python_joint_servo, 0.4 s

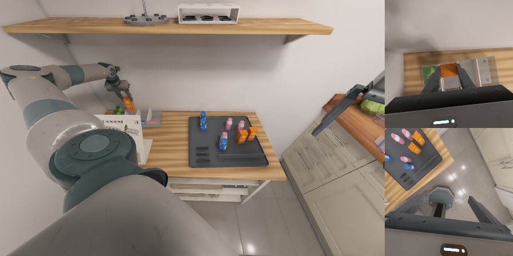R joints 120 28 -97 107 -62 90 -102, 515 -86 456, 0 0 -100, 0 -100 0, 128. L joints 75 101 -94 69 -87 54 18, 331 941 182, 22 25 -94, 76 -65 0, 47. Torso joints 812. Base. Head 45 47. Camera 110 60 717, 48 48 -73, 71 -71 0
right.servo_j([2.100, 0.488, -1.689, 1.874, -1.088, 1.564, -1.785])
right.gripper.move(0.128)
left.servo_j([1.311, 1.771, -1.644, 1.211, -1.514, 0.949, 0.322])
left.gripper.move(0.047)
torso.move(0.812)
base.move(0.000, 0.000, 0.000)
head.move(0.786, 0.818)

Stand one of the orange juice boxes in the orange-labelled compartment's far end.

left.servo_j([1.300, 1.760, -1.667, 1.190, -1.501, 0.918, 0.318])
left.gripper.move(0.037)
head.move(0.783, 0.817)
